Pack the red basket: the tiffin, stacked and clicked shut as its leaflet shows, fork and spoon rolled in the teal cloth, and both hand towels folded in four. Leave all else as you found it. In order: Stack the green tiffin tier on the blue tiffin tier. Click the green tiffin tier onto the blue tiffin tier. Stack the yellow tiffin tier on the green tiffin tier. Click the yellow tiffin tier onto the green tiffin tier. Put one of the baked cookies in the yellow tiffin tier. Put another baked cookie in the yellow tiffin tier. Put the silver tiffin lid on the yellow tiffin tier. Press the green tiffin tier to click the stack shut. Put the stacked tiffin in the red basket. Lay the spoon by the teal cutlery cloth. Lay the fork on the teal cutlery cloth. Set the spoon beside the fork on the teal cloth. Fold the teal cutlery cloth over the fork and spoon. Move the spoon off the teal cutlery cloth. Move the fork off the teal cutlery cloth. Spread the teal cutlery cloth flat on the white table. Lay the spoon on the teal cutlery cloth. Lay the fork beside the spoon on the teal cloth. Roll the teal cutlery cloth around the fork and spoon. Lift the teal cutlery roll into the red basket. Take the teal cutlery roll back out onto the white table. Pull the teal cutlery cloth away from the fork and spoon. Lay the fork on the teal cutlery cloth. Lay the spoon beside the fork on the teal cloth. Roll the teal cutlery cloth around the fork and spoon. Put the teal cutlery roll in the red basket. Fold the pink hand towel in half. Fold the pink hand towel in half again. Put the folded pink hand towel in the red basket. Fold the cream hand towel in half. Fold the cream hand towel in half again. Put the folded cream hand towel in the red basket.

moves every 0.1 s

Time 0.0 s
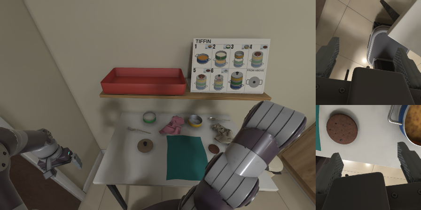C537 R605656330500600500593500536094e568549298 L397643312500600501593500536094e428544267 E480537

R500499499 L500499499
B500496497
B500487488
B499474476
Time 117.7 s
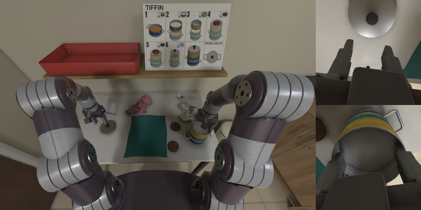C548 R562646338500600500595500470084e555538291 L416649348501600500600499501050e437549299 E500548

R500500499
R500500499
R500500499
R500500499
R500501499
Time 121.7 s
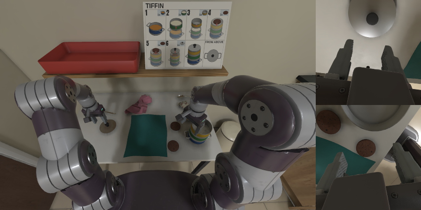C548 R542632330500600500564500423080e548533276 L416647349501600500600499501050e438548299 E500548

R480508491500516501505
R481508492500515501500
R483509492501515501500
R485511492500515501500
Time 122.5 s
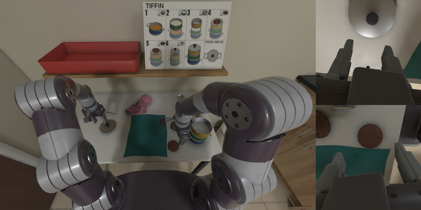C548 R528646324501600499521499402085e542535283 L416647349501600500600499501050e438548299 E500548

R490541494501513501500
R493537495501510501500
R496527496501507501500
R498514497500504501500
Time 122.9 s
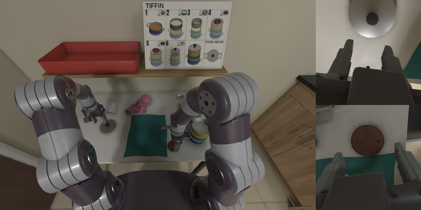C548 R524661322500600500506500400085e536541294 L416647349501600500600499501050e438548298 E500548

hold
hold
R501500499501500500500
hold
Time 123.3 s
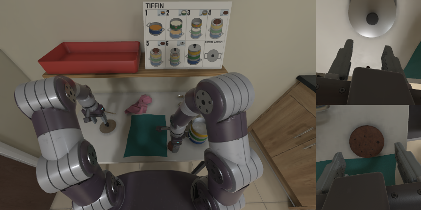C548 R524662322500600500505500400085e536542295 L416647349501600500600499501050e438548299 E500548

hold
R500503500
R501507500
R501513500
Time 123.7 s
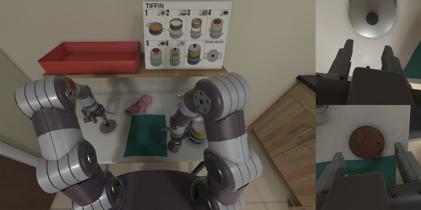C548 R524664322500600500504500400085e535543296 L416647349501600500600499501050e438548299 E500548

R501516500
R501515500
R501510500
R501505499
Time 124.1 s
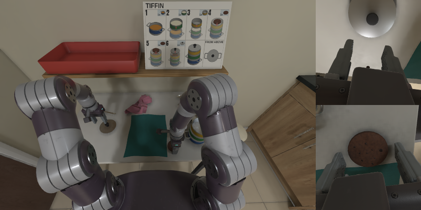C548 R524670322500600500504500400085e533547301 L416647349501600500600499501050e438548298 E500548

hold
hold
hold
R500500500
R500501500
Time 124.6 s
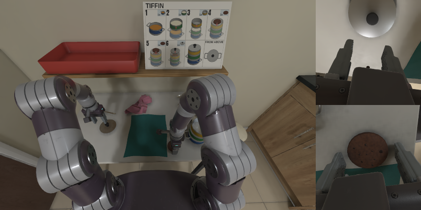C548 R524671322500600500505500400085e533547302 L416647349501600500600499501050e438548299 E500548

R501502499
R501502499
R501502499
R501502499
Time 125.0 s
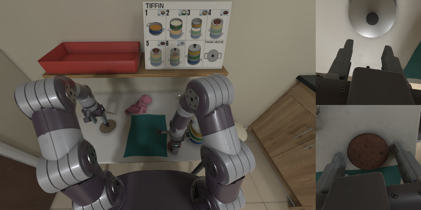C548 R524672322500600500505500400085e533548303 L416647349501600500600499501050e438548299 E500548

R501502499
R500502500
R500502500
R500502499500499500500
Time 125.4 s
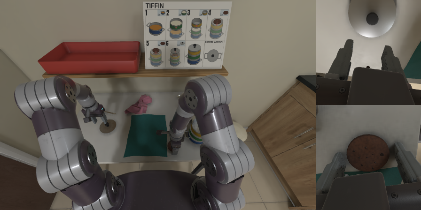C548 R524673322500600500505500400085e532549304 L416647349501600500600499501050e438548299 E500548

R501502499
R501502499
R501502499
R501499499
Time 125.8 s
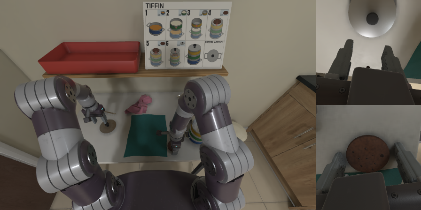C548 R524674322500600500505500400085e532550304 L416647349501600500600499501050e438548299 E500548

hold
hold
hold
hold
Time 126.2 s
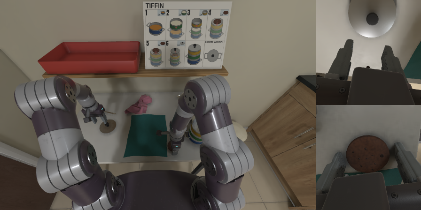C548 R525674322500600500505500400085e532549304 L416647349501600500600499501050e438548299 E500548

hold
R500500500500500500497
R500500500500500500496
R500499499500500500497
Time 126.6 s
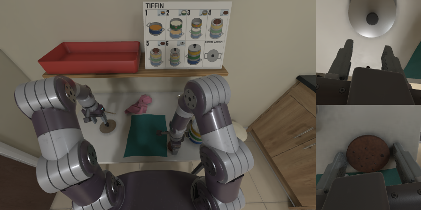C548 R524674322500600500505500400081e532550304 L416647349501600500600499501050e438548299 E500548

hold
R501499499500500501497
hold
R501500500500500500497
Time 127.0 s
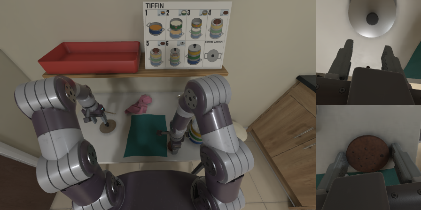C548 R525674322500600500505500400073e532549304 L416647349501600500600499501050e438548299 E500548

hold
R500499499500500500497
hold
R501500499500500500497
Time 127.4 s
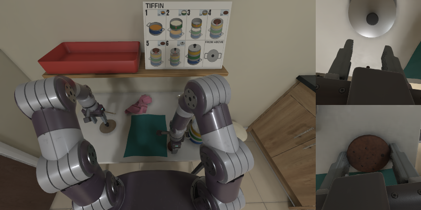C548 R524674322500600500505500400069e532549304 L416647349501600500600499501050e438548299 E500548

hold
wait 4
R500498499
R500496499
R501490500
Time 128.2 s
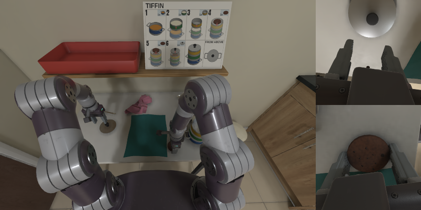C548 R524673322500600499505499400068e532549304 L416647349501600500600499501050e438548299 E500548

R501484500
R501478499
R501474499
R503464501501501500500
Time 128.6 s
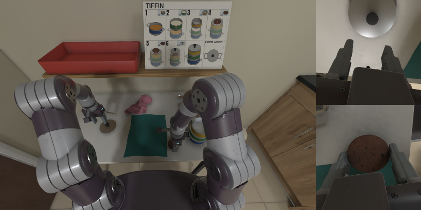C548 R525665322500600500505500400068e535543297 L416647349501600500600499501050e438548299 E500548

R505456502
R507452504
R510454505
R514461507
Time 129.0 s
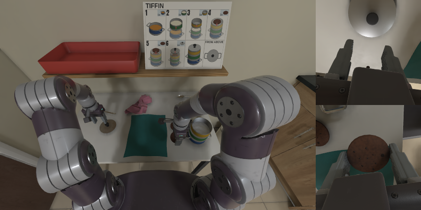C548 R527646324499600501505501400068e542535282 L416647349501600500600499501050e438548299 E500548

R520468509
R528473511
R534478512
R535486513
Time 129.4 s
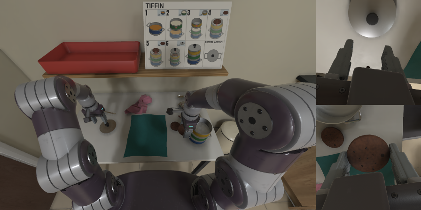C548 R537634329499600501505501400068e547533275 L416647349501600500600499501050e438548299 E500548

R535494513
R534499512
R533500511
R533502510500500498500
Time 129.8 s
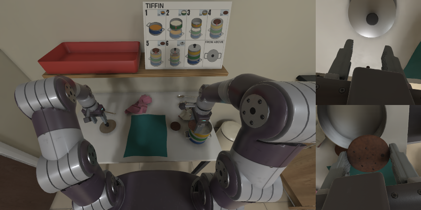C548 R549633333499600500505500400068e550534279 L416647349501600500600499501050e438548299 E500548

R532503510
R526504509
R519504506
R511502503
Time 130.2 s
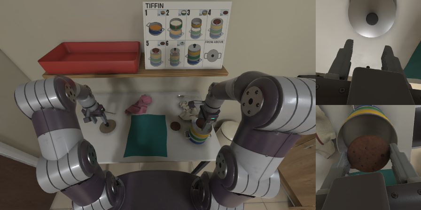C548 R561634338500600500505500400068e553535283 L416647349501600500600499501050e437548298 E500548

hold
hold
hold
R500502499
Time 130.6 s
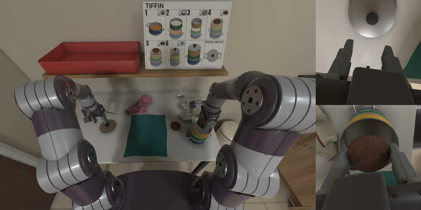C548 R562634338500600500505500400068e554535284 L416647349501600500600499501050e438548299 E500548

R500505499
R500509499
R500511498
R500512498
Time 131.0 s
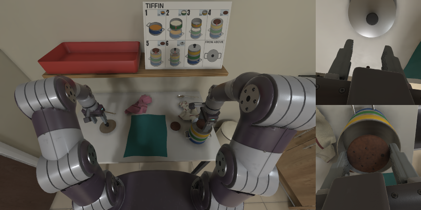C548 R562638338500600500505500400068e554536286 L416647349501600500600499501050e438548299 E500548

R500512499
R500512499
R500512499
R500510499
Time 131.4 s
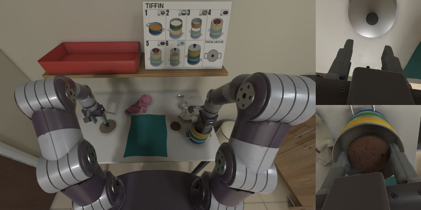C548 R562643338500600500505500400068e554538289 L416647349501600500600499501050e438548299 E500548

R501507499
hold
R500500499
hold
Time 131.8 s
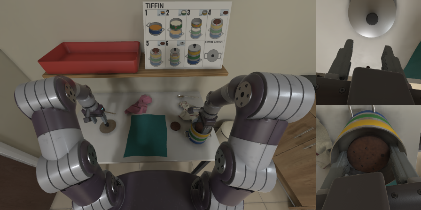C548 R562645338500600500505500400068e555538290 L416647349501600500600499501050e437548298 E500548

hold
hold
R501500499
R500502499
R500503499
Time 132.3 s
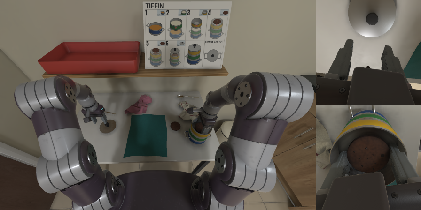C548 R562646338500600500505500400068e555538291 L416647349501600500600499501050e438548299 E500548

R500503499
R500499499
hold
hold
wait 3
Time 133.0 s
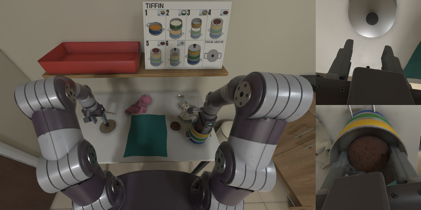C548 R562646338500600500505500400068e555538291 L416647349501600500600499501050e438548299 E500548

R501499499500500500507
hold
hold
R500500500
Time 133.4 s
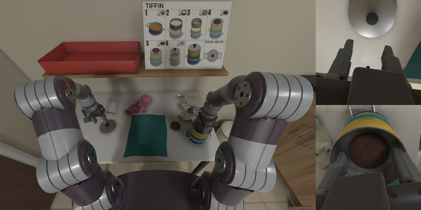C548 R562646338500600500505500400075e555538291 L416647349501600500600499501050e438548299 E500548

hold
hold
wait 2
R500493499
R501485499
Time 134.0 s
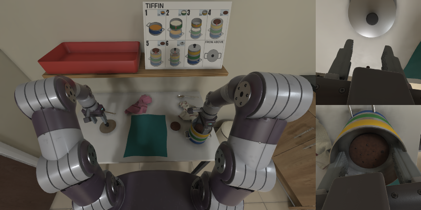C548 R562646338500600500505500400075e555538290 L416647349501600500600499501050e438548299 E500548

R501478499
R501475499500500501500
R500477500
R497480501500500500508
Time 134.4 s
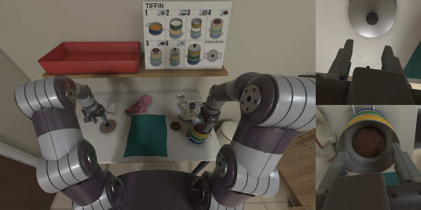C548 R562636338500600500505500400075e554536285 L416647349501600500600499501050e438548299 E500548

R485484509
R472487517500501500509
R463496522
R460504524
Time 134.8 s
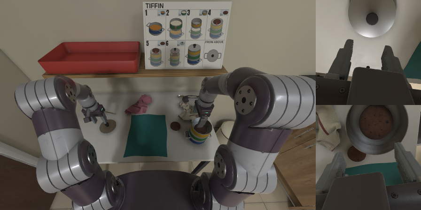C548 R554631343500600500504500400084e551536286 L416647349500600500600500501050e438548299 E500548

R459512524
R461518523
R469523518
R478526513
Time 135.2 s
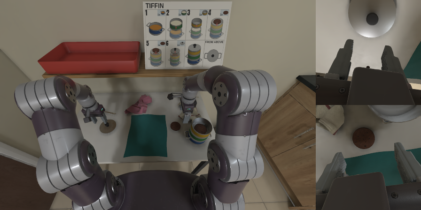C548 R538637353501600500504500400084e545541297 L416647349500600500600500501050e438548298 E500548

R485529509
R490533506
R493538504501499501500
R495541503
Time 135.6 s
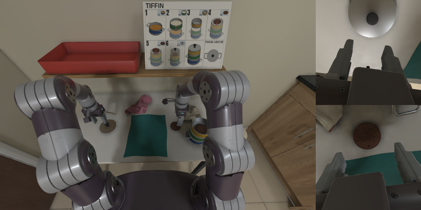C548 R532652357500600500504500400084e541547306 L416647348501600500600499501050e438548298 E500548

R497536501
R499528500
R500515499
hold
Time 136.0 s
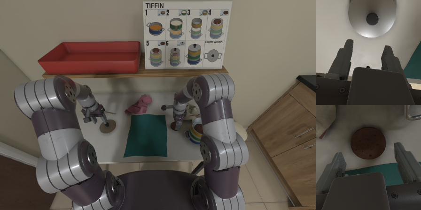C548 R531663357500600500505500400084e540553313 L416647348501600500600499501050e438548298 E500548

hold
hold
R501504499
R501508499
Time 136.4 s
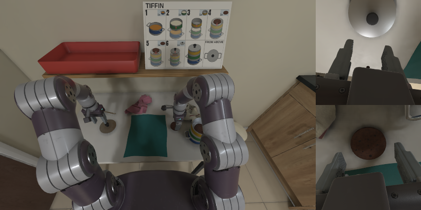C548 R531664357500600500505500400084e540554313 L416647348501600500600499501050e438548298 E500548

R501513499
R501515499
R501514499
R501510499
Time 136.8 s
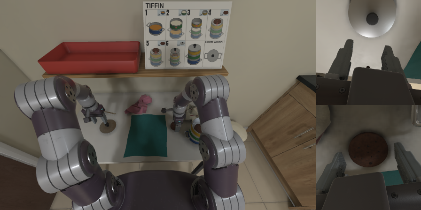C548 R531670357500600500505500400084e539557316 L416647348501600500600499501050e438548298 E500548

R501505499500500500500
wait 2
R500499499
R500500499
R500501499
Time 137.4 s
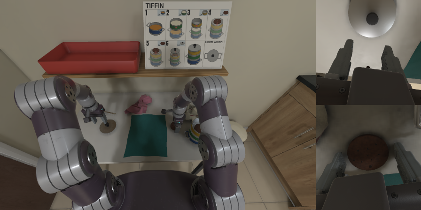C548 R531672357500600500505500400084e539558317 L416647348501600500600499501050e438548298 E500548

R500502499
R500502499
R501502499
R501502499
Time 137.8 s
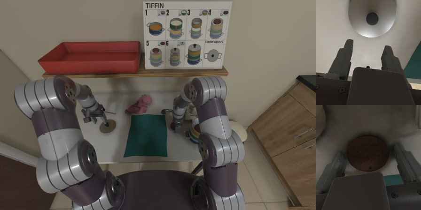C548 R531673357500600500505500400084e539559317 L416647348501600500600499501050e438548298 E500548

R500502500
R500502500
R500502499
R501499499
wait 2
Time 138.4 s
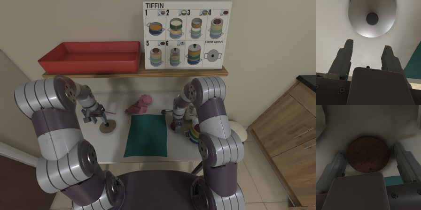C548 R531673357500600500505500400084e539559318 L416647348501600500600499501050e438548298 E500548

hold
hold
hold
R500499499500500500497
R500499499500500500496
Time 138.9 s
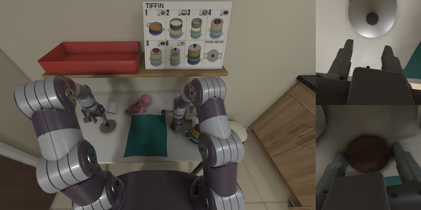C548 R531673357500600500505500400081e539559318 L416647348501600500600499501050e438548298 E500548

R500499499500500500497
hold
R501500499500500500497
hold
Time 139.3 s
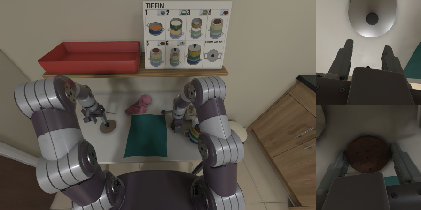C548 R531673357500600500505500400075e539559318 L416647348501600500600499501050e438548298 E500548

R501499499500500500497
hold
R500499500501500500497
hold
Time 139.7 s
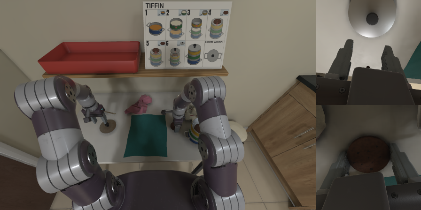C548 R531673357500600500505500400069e539559318 L416647348501600500600499501050e438548298 E500548

R501500499500500500497
R501500499
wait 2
R500498499
R500496499
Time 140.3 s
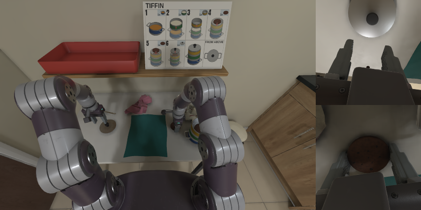C548 R531673357500600500505500400068e539559318 L416647348501600500600499501050e438548298 E500548

R501490499 L501500500
R501484499
R501479500 L501501501
R500474500 L501502502
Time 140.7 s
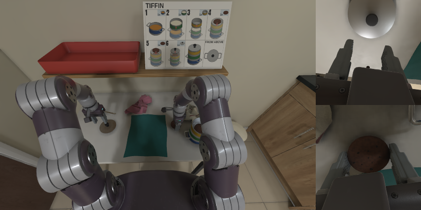C548 R531668357500600500505500400068e539556315 L416647349501600500600499501050e438548299 E500548

R501465499 L501505504
R503456497 L501507505
R505452496 L501509507
R507451495 L501510508
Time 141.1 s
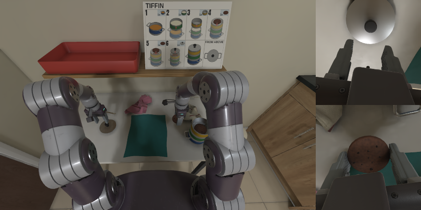C548 R532648356500600501505501400068e542547305 L416651352501600500600499501050e437551302 E500548

R512456492 L501511508
R519463488 L501512506
R526472485 L501512505501500501500
R531480481 L501512505
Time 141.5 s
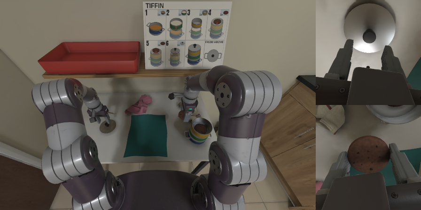C548 R541634351499600501505501400068e546540294 L416657355500600500600500501050e436554306 E500548

R534490479 L501510503
R536497477 L500509502
R536501476 L500508502
R534503477 L501508502
